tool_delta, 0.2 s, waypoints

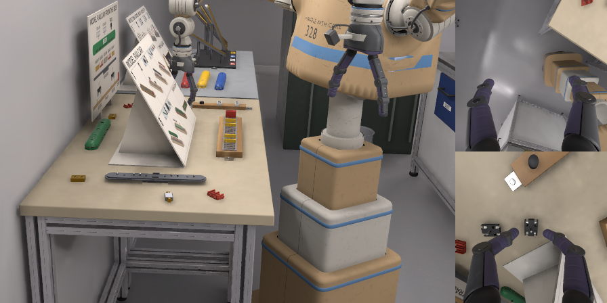R -130 503 1857, 0 100 0, 80 0 -60, 41, tips 0 -29 146, 0 29 147. L 263 288 1116, 0 100 0, -49 0 87, 126, tips 0 75 146, 0 -74 147. Base. Camera 548, 1 34 94, 100 -4 0

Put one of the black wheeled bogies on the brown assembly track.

R498501506500500501501i500500500 L500500500 B500500500
